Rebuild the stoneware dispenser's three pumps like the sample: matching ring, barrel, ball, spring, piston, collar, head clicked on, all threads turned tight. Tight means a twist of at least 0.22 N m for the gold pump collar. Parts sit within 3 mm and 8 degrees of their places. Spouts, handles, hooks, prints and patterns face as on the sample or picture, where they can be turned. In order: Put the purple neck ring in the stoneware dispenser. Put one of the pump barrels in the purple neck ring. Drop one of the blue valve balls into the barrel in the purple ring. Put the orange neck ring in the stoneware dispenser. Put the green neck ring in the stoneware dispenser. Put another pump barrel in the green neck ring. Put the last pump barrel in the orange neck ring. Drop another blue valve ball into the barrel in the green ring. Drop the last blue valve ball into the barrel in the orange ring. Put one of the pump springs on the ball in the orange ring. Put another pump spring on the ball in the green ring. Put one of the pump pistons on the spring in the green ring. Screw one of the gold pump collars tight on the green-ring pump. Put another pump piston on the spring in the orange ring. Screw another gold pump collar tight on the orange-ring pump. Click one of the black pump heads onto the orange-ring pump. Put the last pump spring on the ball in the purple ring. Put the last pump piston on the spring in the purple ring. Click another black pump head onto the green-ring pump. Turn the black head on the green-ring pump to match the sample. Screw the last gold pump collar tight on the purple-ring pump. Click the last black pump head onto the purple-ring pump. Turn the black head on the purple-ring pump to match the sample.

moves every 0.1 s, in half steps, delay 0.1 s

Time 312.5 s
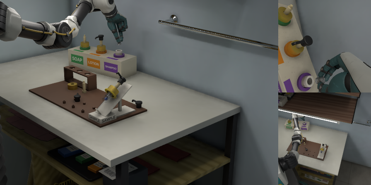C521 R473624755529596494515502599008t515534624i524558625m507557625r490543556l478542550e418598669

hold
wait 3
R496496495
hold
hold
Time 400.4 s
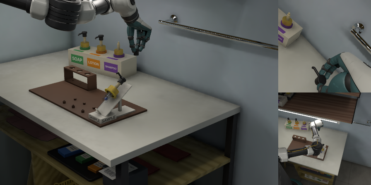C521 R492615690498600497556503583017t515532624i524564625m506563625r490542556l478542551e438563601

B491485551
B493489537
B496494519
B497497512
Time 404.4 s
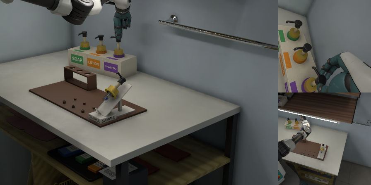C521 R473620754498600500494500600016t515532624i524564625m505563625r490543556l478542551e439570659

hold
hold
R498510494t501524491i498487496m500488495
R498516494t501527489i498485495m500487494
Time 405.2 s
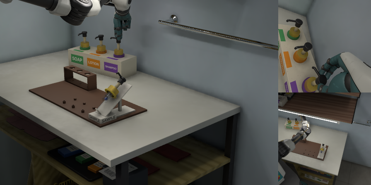C521 R473621754499600501494499600016t514532624i524563625m506563624r490543556l478542551e439571659

R494538495
hold
hold
hold
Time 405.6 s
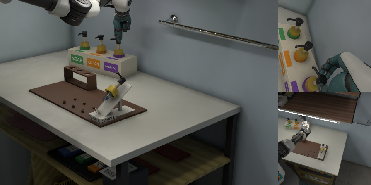C521 R473622754499600502495498600015t514532624i525563625m506563624r490543556l478542551e438572660

R495518496
R495508496
R496502498
R496498498
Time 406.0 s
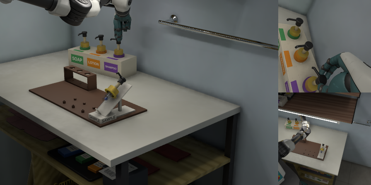C521 R473622754499600501494499600015t514532624i525563625m506563624r490543556l478542551e438571660

hold
hold
R496498495t503522492i498490497m500489496
Rt501508498i499496499m500496499
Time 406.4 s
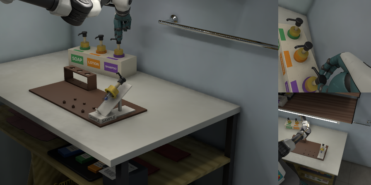C521 R473622754499600500494500600015t514532624i525563625m506563625r490543556l478542551e438571659

Rt500499500i500501500m500501500
R495498496t500497500i500503500m500503500
R494496499499500498500t500496500i500505500m500505500
R496494501500504497500t501490500i499509500m500509500r500498503l500499504
R496494501500522497500r500497504l500499503
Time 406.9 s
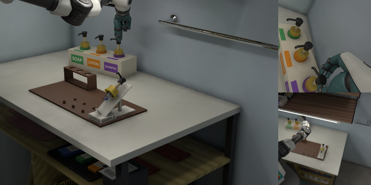C521 R473622754499600500494500600021t514530624i525566625m506565625r490543556l478542551e438571660

R496496495500544497500t501494500i499503500m500504500r500498507l501498506
R496496495500562500500t500499500l500500503
R496494495502570499500r500500504l500500503
R496496498500580500500r500500502l500500502
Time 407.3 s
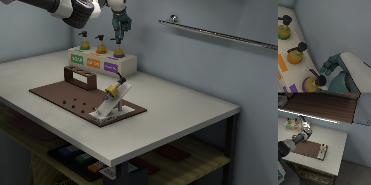C521 R473622755500600499514501599037t515521624i524573625m506573625r490540562l478540556e440573655

R494498499500586500500r500500502
R496496501500588500500r500500502
R497496500500586500500l501500501
R498496497500576500500
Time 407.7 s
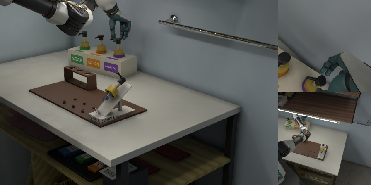C521 R473621755500600500569500573036t515521624i524572625m506573625r490540565l478540558e433581658

R496498498500566500500
R496498498499544498500l500499501
hold
R498496494
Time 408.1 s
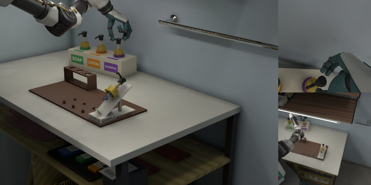C521 R473621755499600500593500538036t515521624i524572625m506573625r490540566l479540559e421583669

hold
hold
Rt500509500i500491500m500491500
Rt500511500i500489500m500489500
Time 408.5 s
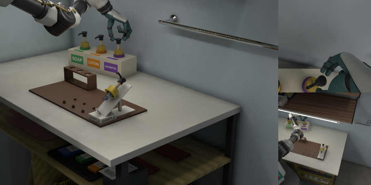C521 R473622755500600500594500534036t515521624i524572625m506573625r490540566l478539560e421583670

Rt500511500i500489500m500488500
Rt500501500i500499500m500499500
Rt501507498i499498499m500498499r500500499l500501499
Rt502516495i499495498m500495497r500500497l501500497
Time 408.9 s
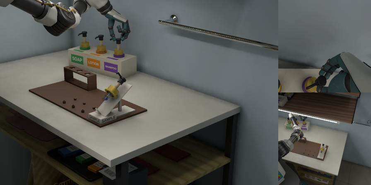C521 R472621755500600500594500534019t514529625i524563626m506563626r490540566l478539560e421583670

Rt502520493i499491497m500492496
Ri499490497m500491496r500500497l501501497
R498496497500494500500t502519494i498488497m500490496r500500497l501501497
R498496497500476500500r500500497
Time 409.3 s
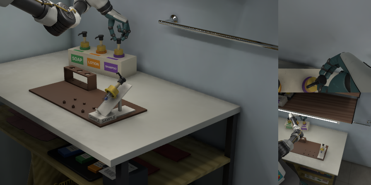C521 R473622755500600500594500534017t515532624i524564625m506564625r490540563l479539557e421583670

R498498497500458500500r500500497l500500498
R498498494500444500500i498489496r500500497l500500498
R498498494501436502500
R499498496501430502500r500501497l500501498
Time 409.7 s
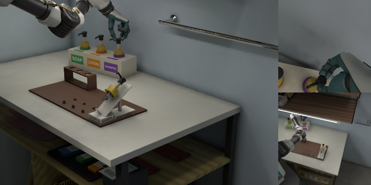C521 R472622755500600499586500552017t515531624i524563626m506563625r490540560l479540554e428583663

R500498497501426502500
R499498498500424500500
R498498497500424500500
R498498497500428500500t502520493r499501499l500501499
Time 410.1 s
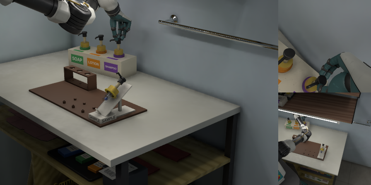C521 R472622754500600499546500589017t515531624i524563625m506563625r490541557l479541552e438577655

R498498497501434502500
R499498498501442502500
R498498497500454500500r500502499
hold
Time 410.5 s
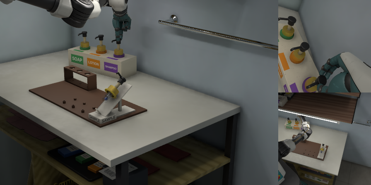C521 R473622754500600500507500600017t515531624i524563625m506563625r490542556l478542551e439572657

R495498496500492500500
hold
R496498495500500500500
Rt502517494i499491497m500492497
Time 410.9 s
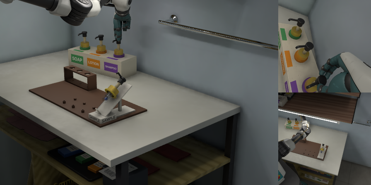C521 R473622755500600500492500600017t515531624i524563625m506563625r490543556l478542551e438571660

R498496497t501507498i499496499m500497499
Rt500499500i500501500m500501500
Rt500497500i500503500m500503500
R496494495t500496500i500505500m500505500
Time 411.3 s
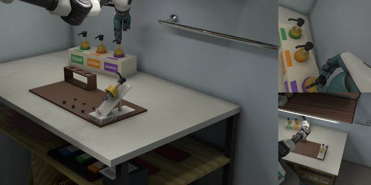C521 R473622755500600500492500600018t515530624i524564625m506563625r490543556l478542551e438571660

Rt500488500i500513500m500513500r500498504l500499503
R496492495i500511500m500511500
R496484495i500507500r500498507l501498506
R495474496t500497500r500500504l500499503
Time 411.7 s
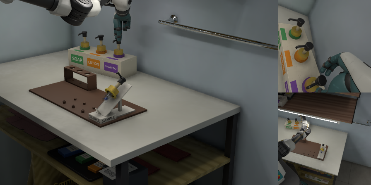C521 R473621755500600500492500600035t515522624i524572625m506572625r490542558l478541552e438571660

R484468499r500500504l500500503
R468468501500504500500r500500502l500500502
R447472502500514500500r500500502
R428476504500526500500r500500502
